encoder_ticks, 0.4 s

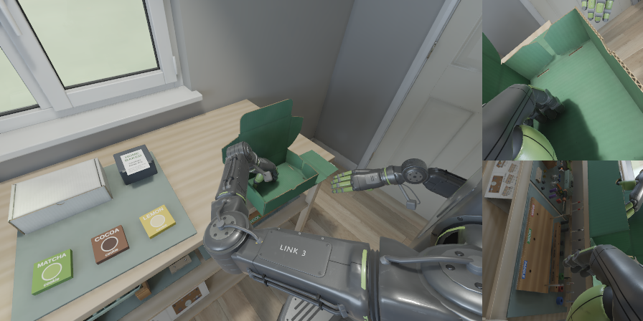R joints -31 31 -1 132 34 -48 -53, 323 -227 763, 47 -20 -86, 47 88 5, 96, tips 15 -12 123, 21 106 124, 4 107 126, -12 107 121, -28 104 102. L joints 62 26 -74 71 96 -60 -54, 511 46 797, -2 -1 -100, -5 100 -1, 80, tips 14 0 124, 21 -95 125, 4 -94 125, -13 -95 121, -27 -94 107. Torso joints 404. Base. Camera 133 454 1425, 58 -45 -68, -60 -80 2
1701,2401,2038,3552,2440,1499,1444,96,15,-12,123,21,106,124,4,107,126,-12,107,121,-28,104,102,2749,2339,1203,2852,3142,1367,1433,80,14,0,124,21,-95,125,4,-94,125,-13,-95,121,-27,-94,107,404,0,0,2048

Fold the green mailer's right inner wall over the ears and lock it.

1758,2363,1980,3402,2421,1672,1347,96,15,-12,123,21,107,124,4,107,125,-12,107,121,-28,104,102,2736,2337,1199,2836,3142,1371,1422,82,18,2,125,21,-96,125,3,-95,127,-13,-95,122,-28,-96,107,404,0,0,2048
